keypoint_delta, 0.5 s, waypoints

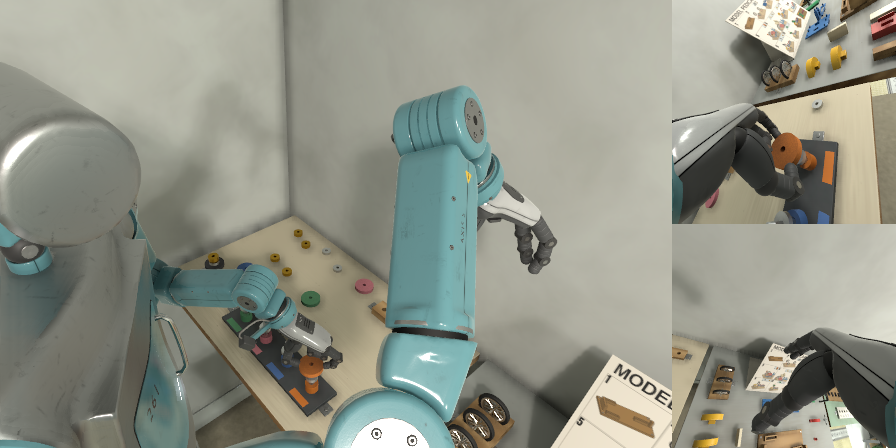R 201 375 440, 0 100 0, 98 0 22, 96, tips 15 -12 123, 21 106 124, 4 106 125. L -26 793 596, 0 100 0, -100 0 8, 28, tips 16 -18 107, 16 -76 108, 6 -45 63. Base. Camera 1670, 2 59 81, 100 -3 0

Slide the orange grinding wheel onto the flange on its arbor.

R500500500 L500511500515501499485501501t500494498i501507498m500500500 B500500500
